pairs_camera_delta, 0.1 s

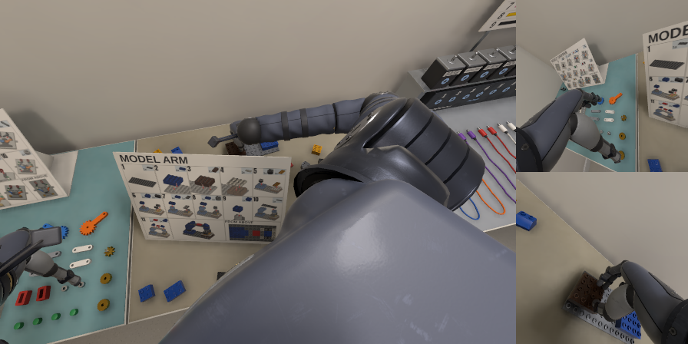R -69 -100 783, -1 46 89, -33 -84 44, 27, tips 15 27 123, 23 69 125, 6 69 125, -10 40 65, -21 39 59. L -379 162 410, 0 47 88, 72 61 -33, 96, tips 15 12 123, 21 -106 124, 4 -106 125, -13 -107 122, -28 -104 102. Base. Head -46 62. Camera 687, 0 -47 -88

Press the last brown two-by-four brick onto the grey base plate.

R: position x=+1 y=+5 z=+7 rotation rx=+0.0 ry=+0.0 rz=+0.0 grip=+6 thumb thumb_x=+0 thumb_y=-4 thumb_z=+1 index index_x=+0 index_y=+2 index_z=+0 middle middle_x=+0 middle_y=+2 middle_z=+0 ring ring_x=+0 ring_y=+0 ring_z=+0 little little_x=+0 little_y=+0 little_z=+1 | L: position x=+0 y=+0 z=+0 | base forward=+0 left=+0 turn_left=+0.0
